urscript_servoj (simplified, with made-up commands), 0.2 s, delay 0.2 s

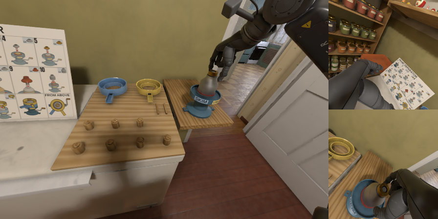R joints 150 62 -95 98 -94 94 -135, 536 -352 192, 2 0 -100, 98 -21 2, 38, tips 15 13 124, 15 88 125, 7 44 74, -10 40 66, -21 39 59. L joints 68 129 30 109 114 -94 112, 260 345 422, 81 -35 -46, -40 -92 -1, 96, tips 15 12 123, 21 -106 124, 4 -106 125, -13 -107 122, -28 -104 102. Torso joints 108. Base. Head -20 24. Camera 231 -30 330, 70 -31 -64, -33 -94 10
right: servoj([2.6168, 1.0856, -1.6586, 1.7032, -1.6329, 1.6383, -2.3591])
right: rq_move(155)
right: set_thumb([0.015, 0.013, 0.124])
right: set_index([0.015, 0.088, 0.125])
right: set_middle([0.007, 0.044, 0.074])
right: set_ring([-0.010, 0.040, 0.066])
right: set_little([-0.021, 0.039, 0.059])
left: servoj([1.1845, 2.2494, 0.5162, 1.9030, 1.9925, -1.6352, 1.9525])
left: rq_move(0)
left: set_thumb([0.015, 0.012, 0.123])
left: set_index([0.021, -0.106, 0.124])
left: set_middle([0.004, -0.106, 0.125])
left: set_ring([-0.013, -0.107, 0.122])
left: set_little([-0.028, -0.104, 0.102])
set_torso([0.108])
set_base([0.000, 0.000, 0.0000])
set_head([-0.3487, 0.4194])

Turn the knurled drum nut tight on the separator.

right: servoj([2.6436, 1.1601, -1.6373, 1.7721, -1.6199, 1.6901, -2.3638])
right: rq_move(182)
right: set_index([0.014, 0.067, 0.124])
right: set_middle([0.006, 0.044, 0.075])
left: servoj([1.1824, 2.2487, 0.5150, 1.9045, 1.9910, -1.6332, 1.9535])
set_base([0.000, 0.000, -0.0013])
